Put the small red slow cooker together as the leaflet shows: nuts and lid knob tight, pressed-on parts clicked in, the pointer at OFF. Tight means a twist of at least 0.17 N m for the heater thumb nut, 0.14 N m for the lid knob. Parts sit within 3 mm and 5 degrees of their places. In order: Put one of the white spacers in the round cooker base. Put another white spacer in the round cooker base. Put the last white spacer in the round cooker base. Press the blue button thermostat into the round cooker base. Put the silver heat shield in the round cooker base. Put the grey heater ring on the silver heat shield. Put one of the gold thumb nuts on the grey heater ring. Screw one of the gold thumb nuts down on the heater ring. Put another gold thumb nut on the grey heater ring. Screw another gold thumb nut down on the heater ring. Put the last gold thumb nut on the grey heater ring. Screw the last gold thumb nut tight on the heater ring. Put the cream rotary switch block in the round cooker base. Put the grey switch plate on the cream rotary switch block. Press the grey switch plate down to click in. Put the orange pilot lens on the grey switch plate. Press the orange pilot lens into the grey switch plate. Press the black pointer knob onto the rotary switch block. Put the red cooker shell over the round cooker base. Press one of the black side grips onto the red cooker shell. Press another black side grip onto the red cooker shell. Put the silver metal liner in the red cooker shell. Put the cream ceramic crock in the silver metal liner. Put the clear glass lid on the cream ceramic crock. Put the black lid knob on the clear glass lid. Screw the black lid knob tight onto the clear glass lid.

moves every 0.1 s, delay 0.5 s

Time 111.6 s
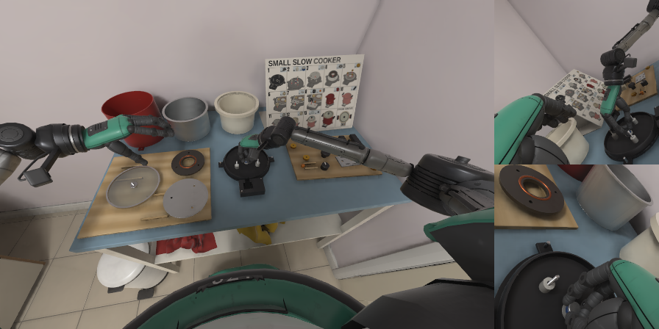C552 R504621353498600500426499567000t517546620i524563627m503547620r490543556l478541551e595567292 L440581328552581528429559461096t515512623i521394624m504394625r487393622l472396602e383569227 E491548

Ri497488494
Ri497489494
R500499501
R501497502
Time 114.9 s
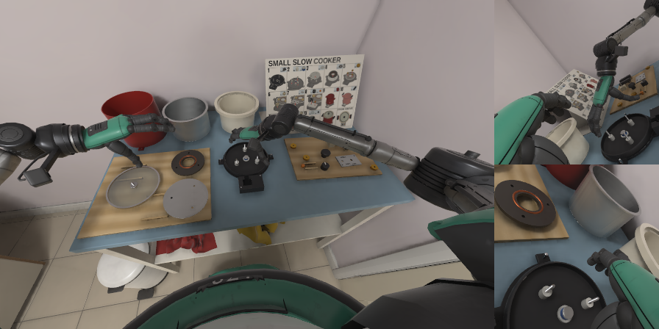C552 R504612353499600500426499567096t515464606i521629607m504631608r487631604l469625584e595564293 L440581328552581528429559461096t515531612i521376612m504378615r487381614l471388597e383569227 E491548

Ll499497496 B513500500
B522500500
Ll499497496 B525500500
B522500500
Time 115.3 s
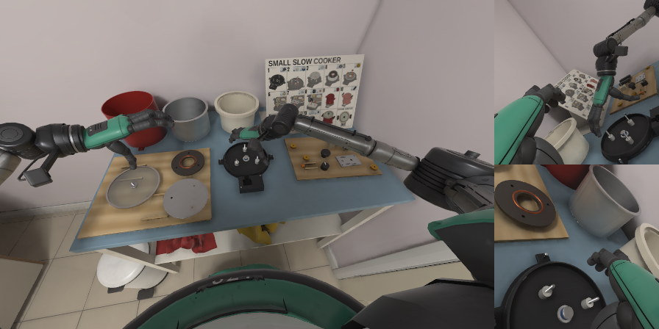C552 R504612353499600500426499567096t515464606i521629607m504631608r487631604l469625584e595564293 L440581328552581528429559461096t515536606i521370607m504369608r487370605l471380589e383569227 E491548

Ll499497496 B514500500
hold
Ll499497496
Ll499497496
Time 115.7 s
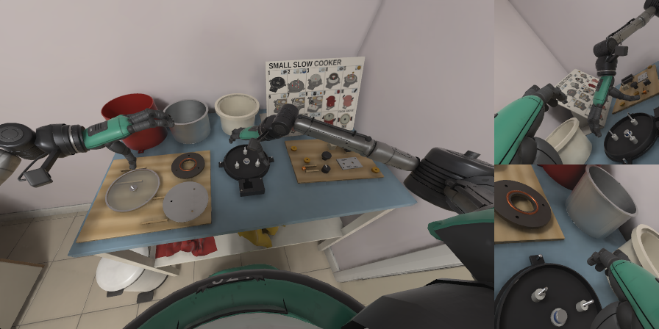C551 R504612353499600500426499567096t515464606i521629607m504631608r487631604l469625584e595564295 L440581328552581528429559462096t515536606i521370607m504369608r487369605l471379589e382569229 E491548

hold
Ll499497496
Ll499497496
hold
